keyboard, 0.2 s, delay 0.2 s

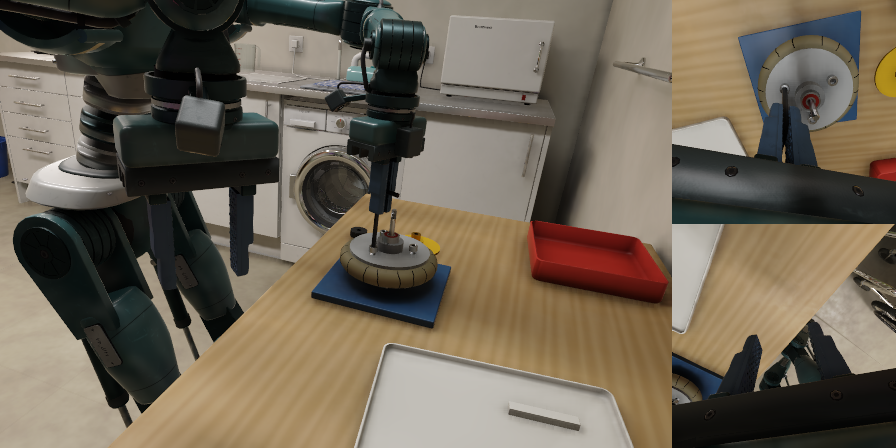R -97 189 349, 0 100 0, -87 -1 -49, 49. L 78 226 627, -1 100 -1, 70 1 72, 5. Base. Camera 371, 2 38 92, 100 -6 0

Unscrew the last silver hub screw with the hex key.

L> r1 w1 q24 x5
